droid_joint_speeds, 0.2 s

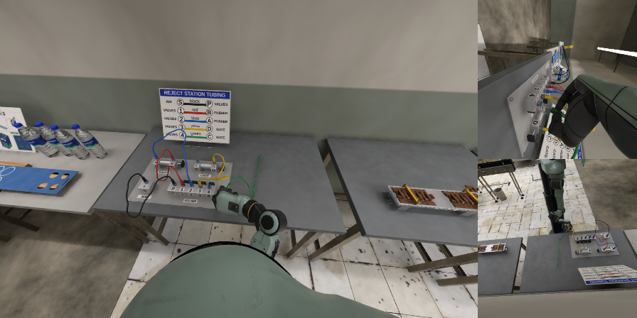R joints 43 -12 140 68 -93 -112, 462 -54 130, 85 -5 -53, 16 97 17, 0, tips 24 42 128, 25 66 131, 8 54 75, -13 52 67. Torso joints 608. Base. Head -15 48. Camera 106 -20 737, 65 -17 -74, -26 -97 0

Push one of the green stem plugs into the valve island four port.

[-0.78, 0.06, -0.17, -0.37, 0.44, -0.33, 1.00, 0.000, 0.000, 0.000, 0.000, 0.000, 0.000, 0.000, 0.000, 0.000, 0.000, 0.000, 0.000, 0.000, 0.000, 0.000, 0.00, 0.00, 0.00]
